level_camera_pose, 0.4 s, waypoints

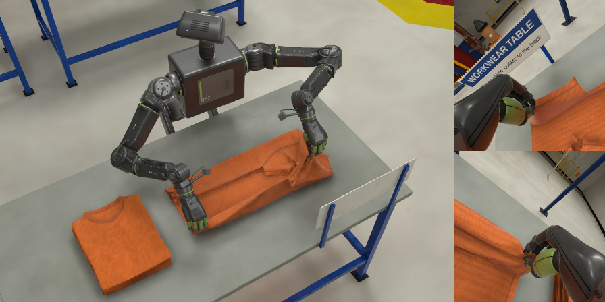R -121 1646 1018, 4 100 -6, 48 -7 -87, 0, tips 16 43 122, 22 57 125, 4 55 123, -13 52 122, -28 54 110. L 312 1527 1266, 4 100 -6, -48 7 87, 0, tips 15 -44 122, 21 -55 125, 4 -51 124, -12 -49 122, -27 -50 109. Base. Camera 1721, -1 77 64, 100 1 0
R470911504504600494548493413000t500500500i500500500m500500500r500500500l500500500 L578882567504600494452507587000t500500500i500500500m500500500r500500500l500500500 B500500500

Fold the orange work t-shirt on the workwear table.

R468912506504600494557492418000t502513494i499489496m500499499 L575882573504600494453507588000t501492497i500508497
